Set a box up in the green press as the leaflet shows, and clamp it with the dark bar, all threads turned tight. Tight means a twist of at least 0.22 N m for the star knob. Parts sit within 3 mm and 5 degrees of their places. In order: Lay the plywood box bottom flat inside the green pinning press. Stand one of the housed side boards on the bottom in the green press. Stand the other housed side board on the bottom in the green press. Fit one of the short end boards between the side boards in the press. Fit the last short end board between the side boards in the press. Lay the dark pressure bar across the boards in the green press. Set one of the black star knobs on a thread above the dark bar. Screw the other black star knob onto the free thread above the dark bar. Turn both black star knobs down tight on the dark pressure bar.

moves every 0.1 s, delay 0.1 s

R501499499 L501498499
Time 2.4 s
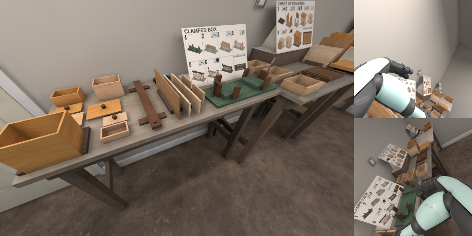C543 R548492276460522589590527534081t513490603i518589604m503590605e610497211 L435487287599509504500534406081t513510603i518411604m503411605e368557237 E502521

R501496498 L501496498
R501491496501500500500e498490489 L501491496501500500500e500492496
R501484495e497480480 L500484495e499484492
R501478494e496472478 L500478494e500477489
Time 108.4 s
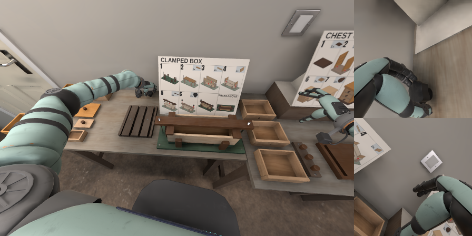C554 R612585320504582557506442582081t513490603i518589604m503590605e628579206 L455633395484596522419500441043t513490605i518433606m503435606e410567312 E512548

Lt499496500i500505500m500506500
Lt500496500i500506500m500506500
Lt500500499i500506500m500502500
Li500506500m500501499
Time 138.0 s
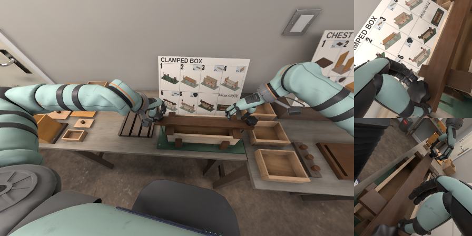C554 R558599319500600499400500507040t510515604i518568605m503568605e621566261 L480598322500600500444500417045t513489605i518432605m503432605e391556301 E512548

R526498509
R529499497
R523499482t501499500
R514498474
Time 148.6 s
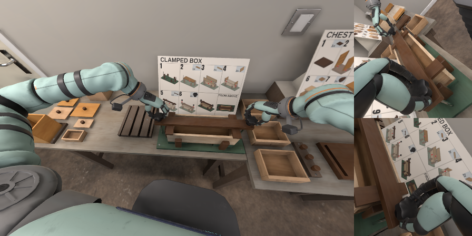C555 R572598315500600500453500588028t509518604i517560605m502559605e631557239 L479598323500600500400500506029t520482604i516438606m503442605e388555298 E512548

hold
Lt489472490
R499498499500500500500 L499498499500500500500
hold
Lt487472490
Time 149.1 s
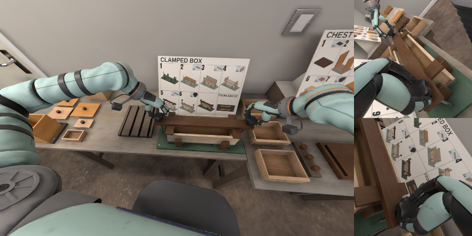C555 R572598315500600500452500588028t509518604i517560605m502559605e632557240 L479598323500600501400500505029t519482604i516438606m503442605e389555298 E512548

hold
R499498499500500500500 L499499499500500500500
Lt486472489
hold
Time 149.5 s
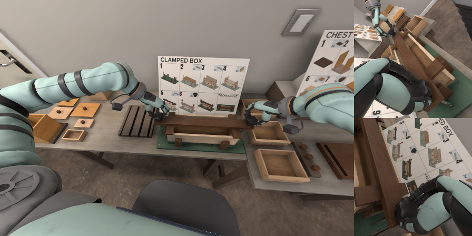C554 R572598316500600500451500587028t510518604i517560605m502559605e632557240 L479598323500600500400500504029t519482604i516438606m503442605e388555298 E512548

hold
Rt512522493i499485496m501497499 Lt492479494i501517496m501506498
Rt504506499i500496499m500499500 Lt496494499i501505499m500502499
Rt500499500i500501500m500501500 Lt500501500i500499500m500499500
Rt500499500i500501500m500501500 Lt499501500i500499500m500499500
Rt501498500i499502500m500502500 Lt499502500i500498500m500498500
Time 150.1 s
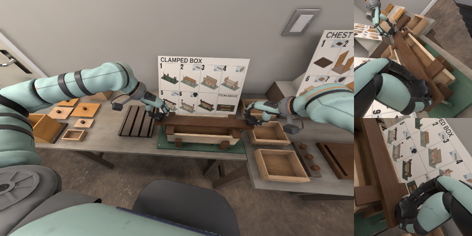C554 R572598316500600500451500587032t508517604i518562605m502560605e632557240 L479598323500600501400500504032t520483605i516437606m503440605e389555298 E512548

Rt502498500i499502500m500503500 Lt499502500i500498500m500498500
Rt502493500i500507500m500507500 Lt498506500i500494500m500493500
Rt504492500i500507500m501507500 Lt496506500i501494500m501493500
Rt503496500i501504500m501505500 Lt495504500i501497500
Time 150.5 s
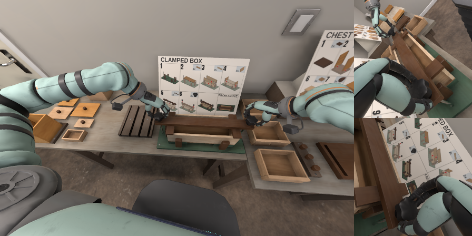C554 R572598316500600500452500588043t510511604i517568605m502566605e632557240 L479598323500600501400500505043t518488605i516431606m503434606e389555298 E512548

Ri501500500m501502500 Lt496501500i501501500
Rt501502500m501500500
Lt498499500
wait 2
R500489499500502500500t500497500i500503500m500504500 L499490498t500504500i501497500m500497500
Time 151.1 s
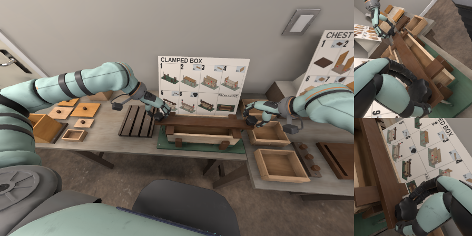C554 R572598316500600500452500588044t513511604i518568605m503568605e632557240 L480598323500600501400500505045t513489605i517432606m503432606e389555298 E512548

R502477498501501499500t500494500i500506500m500506500 L498480496500498500500t500506500i501494500m500494500
R511469492505497497500 L492473495503494499500
R521465487509494496500 L484470493506491498500
R529467483512494496500 L477472490508489497500
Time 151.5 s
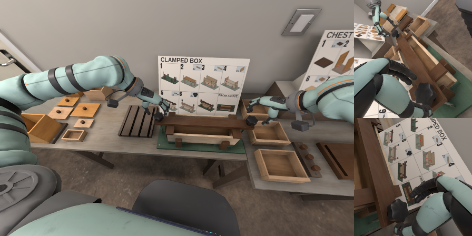C555 R575588314503600505450497587054t513506604i518573605m503573605e634547232 L477589322501600504400501499055t513494605i518427606m503427606e384547293 E512548

R531473482513494495500 L473477490510489496500
R525480486511495496500 L473480490511491496500
R517487492507497497500 L475483491510492496500
R509493497503499498500 L482487494506494497500
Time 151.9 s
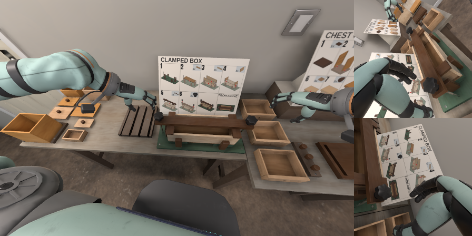C554 R586579309507597522443486581056t513505604i518574605m503573605e633534218 L467581319505598518401508486056t513495605i518426606m503426605e376535279 E512548

L488491497504496499500
hold
hold
L499498499
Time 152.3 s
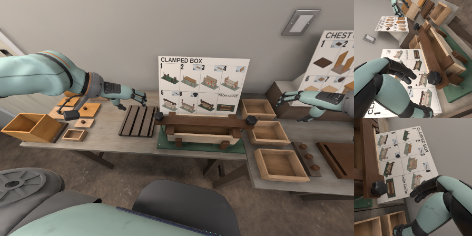C554 R589577309509597524442485580056t513505604i518574605m503573605e632530215 L462577318506597525403511480056t513495605i518426606m503426605e375524266 E512548

hold
hold
hold
L500499499
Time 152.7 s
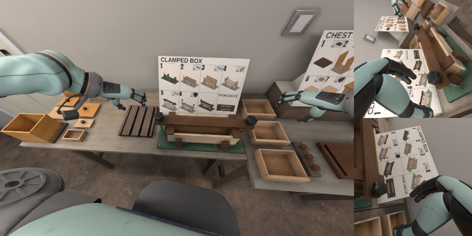C554 R589577308509597524442485580056t513505604i518574605m503573605e632530215 L461577318506597525403511480056t513495605i518426606m503426605e375523266 E512548

hold
hold
hold
hold
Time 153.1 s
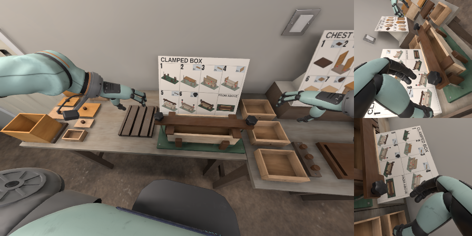C554 R589577308509597524442485580056t513505604i518574605m503573605e632530215 L462577318506597525403511480056t513495605i518426606m503426605e375523266 E512548

hold
hold
hold
hold
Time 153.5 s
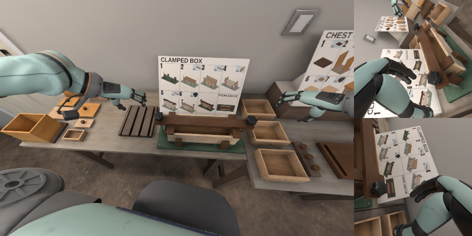C554 R589577308509597524442485580056t513505604i518574605m503573605e632530215 L462577318506597525403511480056t513495605i518426606m503426605e375524266 E512548

done
